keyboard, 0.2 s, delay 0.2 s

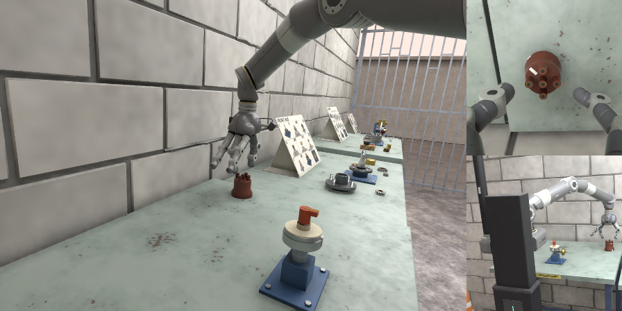R 48 233 887, 0 100 0, -56 0 -83, 76, tips 0 -51 176, 30 124 157, 0 48 178, -30 125 157. Base. Camera 345, 1 23 97, 100 -6 0

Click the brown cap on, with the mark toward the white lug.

> f11 x1
